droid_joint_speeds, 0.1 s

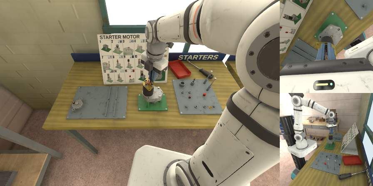R joints -30 5 113 0 62 61, 421 207 180, 0 0 -100, -51 -86 0, 7. Torso joints 407. Camera -4 167 605, 60 14 -79, 23 -97 0

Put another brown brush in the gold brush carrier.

[0.00, 0.00, 0.00, 0.00, 0.00, 0.00, 0.80, 0.000]
